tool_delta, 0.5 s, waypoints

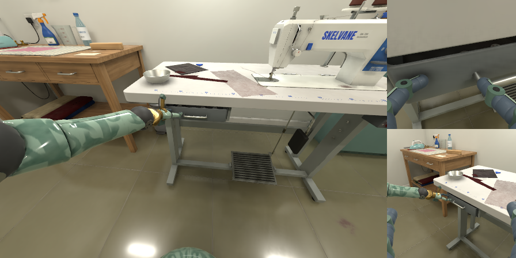R 320 -49 45, -67 7 73, 73 -4 68, 83, tips 0 -50 96, 0 49 97. L -73 264 439, 42 38 83, 89 1 -45, 38, tips 0 26 96, 0 -23 96. Camera 307, 0 62 78, 100 0 0

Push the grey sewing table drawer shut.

R500500500500500500500 L506494514500500500509t500500500i500491501
